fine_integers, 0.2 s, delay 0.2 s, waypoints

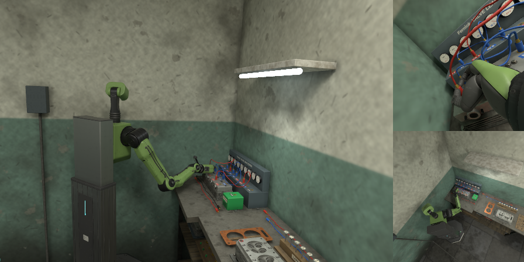R 689 -338 910, 86 41 -30, 43 -90 0, 3, tips 20 34 106, 18 57 107, 7 46 62, -10 44 55. Base. Camera -1030 -1221 1513, 85 50 -16, 51 -86 5
68871,-33844,91019,-22852,-5147,-16786,251,2031,3368,10624,1849,5680,10738,659,4559,6203,-999,4385,5520,0,0,0

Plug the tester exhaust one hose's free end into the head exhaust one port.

68848,-33779,90916,-22951,-5142,-16754,0,2024,4871,9721,2201,4184,9737,661,4561,6164,-993,4353,5474,-5,0,5
